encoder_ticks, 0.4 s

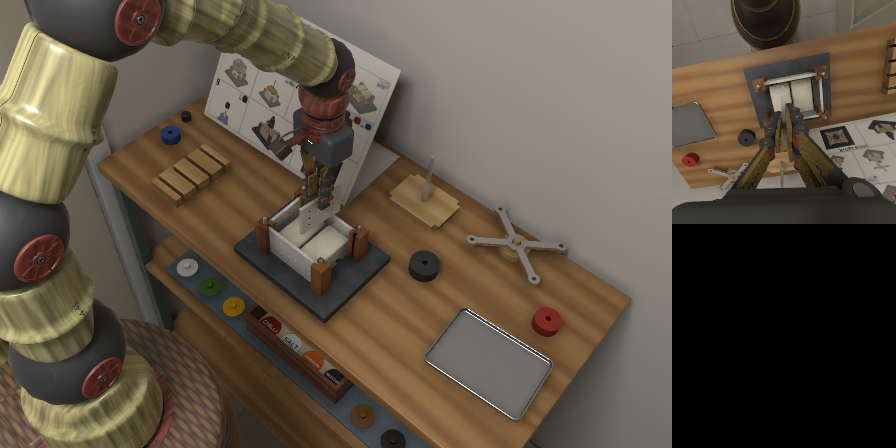R joints -5 0 33 102 1 44 11, 509 46 201, 0 2 -100, 12 99 2, 5. Torso joints 289. Base. Camera -51 -472 1081, 47 41 -78, 68 -73 3
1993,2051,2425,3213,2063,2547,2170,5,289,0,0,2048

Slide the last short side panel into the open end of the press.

2048,2073,2435,3203,2048,2529,2035,0,289,0,0,2048
